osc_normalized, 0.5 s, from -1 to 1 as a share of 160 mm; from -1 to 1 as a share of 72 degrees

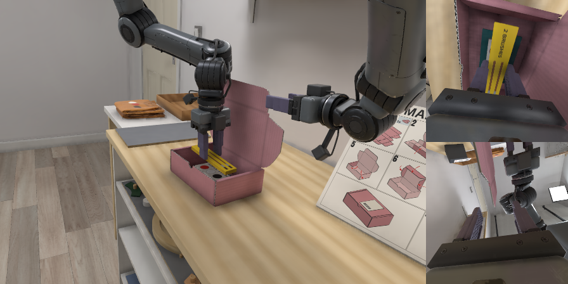R 381 -137 254, -11 99 -7, -99 -11 0, 60. L 285 15 83, 6 2 -100, 99 11 6, 34. Base. Camera -92 -693 402, 45 83 -34, 89 -46 6

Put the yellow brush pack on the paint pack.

[0.000, 0.000, 0.000, 0.000, 0.000, 0.000, -0.28, 0.015, -0.010, -0.211, -0.003, -0.006, 0.000, -0.03, 0.000, 0.000, 0.000]
